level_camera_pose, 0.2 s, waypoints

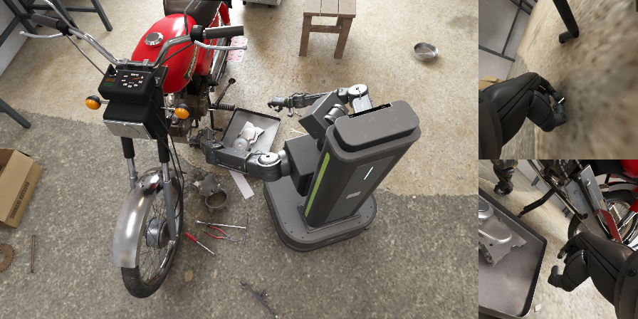R 90 1419 1088, -30 94 16, -84 -34 43, 8, tips 14 25 90, 15 54 92, 5 36 63, -8 34 56, -18 33 50. L -377 1553 930, -14 97 -21, 83 0 -55, 3, tips 14 -28 90, 15 -49 91, 6 -38 54, -8 -35 49, -18 -34 44. Base. Camera 1551, -7 88 47, 100 7 0
R522855522470594516416466543008t500500500i500500500m500500500r500500500l500500500 L406888483486597479583500445003t500500500i500500500m500500500r500500500l500500500 B500500500

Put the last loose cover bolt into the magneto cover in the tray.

Rr500500499 L406889483486597479583500445005t500501500i500498500l501501501
